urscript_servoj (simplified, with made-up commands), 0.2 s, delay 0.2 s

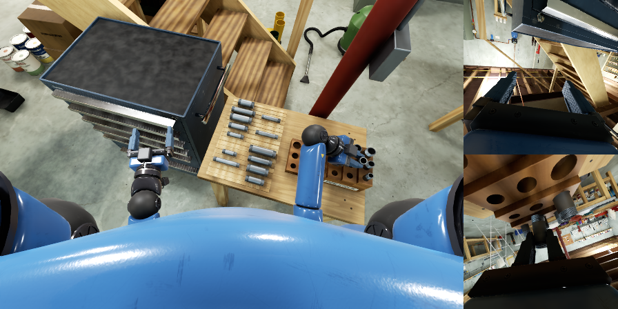R joints 8 -6 116 -63 -102 87, 352 -448 962, -16 -86 -49, 93 -30 21, 26. L joints 5 -44 143 2 -12 -2, 397 244 1078, 99 9 -5, -9 100 0, 94. Torso joints 698. Base. Head 0 66. Camera 90 0 1601, 41 0 -91, 0 -100 0
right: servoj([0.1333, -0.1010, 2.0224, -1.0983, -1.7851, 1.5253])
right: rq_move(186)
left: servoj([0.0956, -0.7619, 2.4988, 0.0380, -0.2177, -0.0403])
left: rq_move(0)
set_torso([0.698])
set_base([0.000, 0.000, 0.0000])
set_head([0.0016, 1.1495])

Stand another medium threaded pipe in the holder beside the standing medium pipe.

right: servoj([0.1367, -0.0968, 2.0140, -1.0808, -1.7798, 1.5300])
right: rq_move(212)
left: servoj([0.0961, -0.7619, 2.4985, 0.0399, -0.2174, -0.0421])
set_base([0.000, 0.000, -0.0001])
